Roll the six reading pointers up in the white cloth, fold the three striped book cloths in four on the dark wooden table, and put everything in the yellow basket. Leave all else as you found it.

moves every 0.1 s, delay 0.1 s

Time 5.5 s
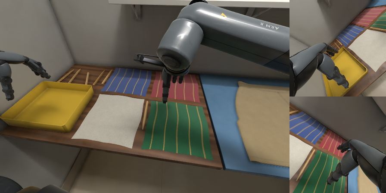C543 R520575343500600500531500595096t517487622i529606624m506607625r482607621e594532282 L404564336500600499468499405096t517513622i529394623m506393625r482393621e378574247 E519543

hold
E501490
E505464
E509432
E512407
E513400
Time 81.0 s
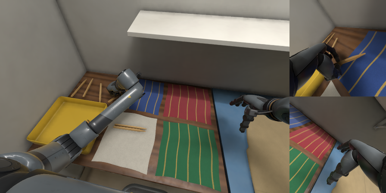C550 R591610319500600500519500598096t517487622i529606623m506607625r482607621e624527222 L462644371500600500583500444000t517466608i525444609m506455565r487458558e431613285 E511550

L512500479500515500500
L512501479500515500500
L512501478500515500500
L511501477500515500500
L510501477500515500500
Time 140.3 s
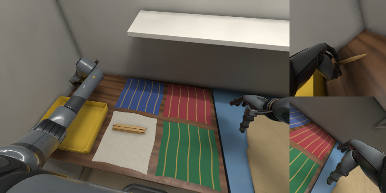C550 R591610319500600500519500598096t517487622i529606623m506607625r482607621e624527222 L403646392499600500596501473000t517466607i525444608m506455565r486457557e420602294 E511550

L523486497500502500500
L525489496499503500500
L527493495499504500500
L530495493500506500500
L532496490500508500500e502507492
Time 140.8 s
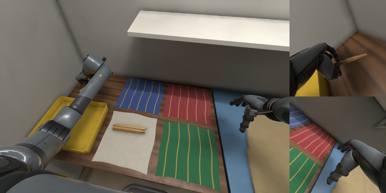C550 R591610319500600500519500598096t517487622i529606623m506607625r482607621e624527222 L416640390499600500595501469000t517466607i525444608m506455565r486457557e423604294 E511550

L532497488500508500500e501507491
L532498487500508500500e502507491
L532498486500509499500
L532498484499509500500
L531498484499509500500
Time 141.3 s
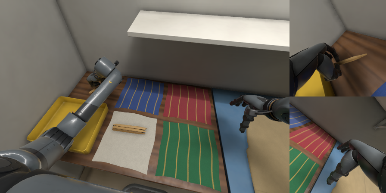C550 R591610319500600500519500598096t517487622i529606623m506607625r482607621e624527222 L434639384499600501589501454000t517466607i525444608m506455565r486457557e424608289 E511550

L530499484500509500500
L527499483500508500500
L526499483500508500500
L525499484500509499500
L523500483499510499500
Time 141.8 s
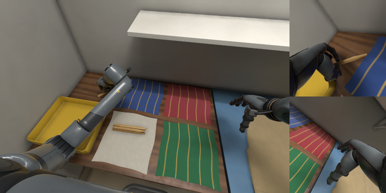C550 R591610319500600500519500598096t517487622i529606623m506607625r482607621e624527222 L450638375499600501580501440000t517466607i525444608m506455565r486457557e427612284 E511550

L520500483499511500500e495503491
L519501483500512500500e492502490
L518501482500513500500
L517502481500513500500
L516502480500512500500
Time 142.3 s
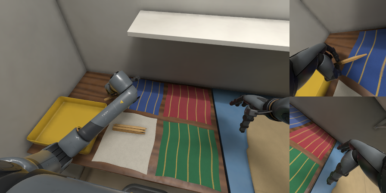C550 R591610319500600500519500598096t517487622i529606623m506607625r482607621e624527222 L461639366499600500566501425000t517466607i525444608m506455565r486457557e424614278 E511550

L515503479500512500500
L514503478500513500500
L513504478500513499500
L512505477500512499500
L511506476500513500500
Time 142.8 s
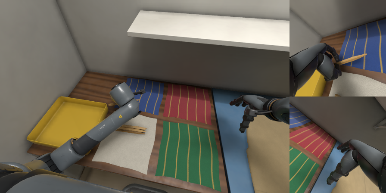C550 R591610319500600500519500598096t517487622i529606623m506607625r482607621e624527222 L470641355499600500546501411000t517466607i525444608m506455565r486457557e420616270 E511550

L510506475500513500500e484497485
L508506475500512500500
L507507475499511500500
L505507475499510500500
L503507474500508500500
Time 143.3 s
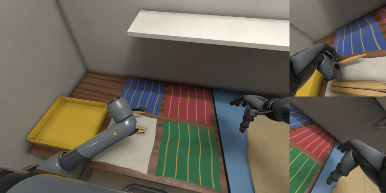C550 R591610319500600500519500598096t517487622i529606623m506607625r482607621e624527222 L475644341499600500524500403000t517466607i525444608m506455565r486457557e412614261 E511550

L502508472500505500500
L501509476500503500500
L500510481500503500500
L500510488
L500509495500501499500e495497497
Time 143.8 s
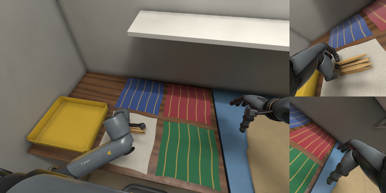C550 R591610319500600500519500598096t517487622i529606623m506607625r482607621e624527222 L476649328499600500514500401000t517466607i525444608m506455565r486457557e407612251 E511550

L500508498e496497500
L500507500e499499500
hold
hold
hold
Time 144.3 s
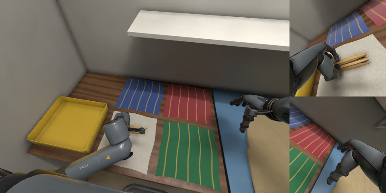C550 R591610319500600500519500598096t517487622i529606623m506607625r482607621e624527222 L476652326500600500513500401000t517466607i525444608m506455565r486457557e405612249 E511550

Lt501498500i500502499
Lt500499500i500501500
Lt500501500i500499500
Lt500502500i500498500
Lt500503500i500497500
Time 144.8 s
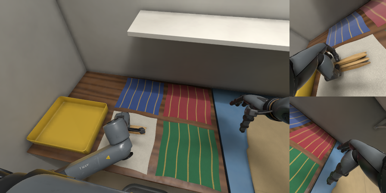C550 R591610319500600500519500598096t517487622i529606623m506607625r482607621e624527222 L476652326500600500513500401000t517466607i525444609m506455565r486457557e405612249 E511550

Lt500504500i500496500
Lt500505500i501493500m500501504r500501504
Lm500501507r500502506
Lm500501507r500502507
Lm500500505r500501505
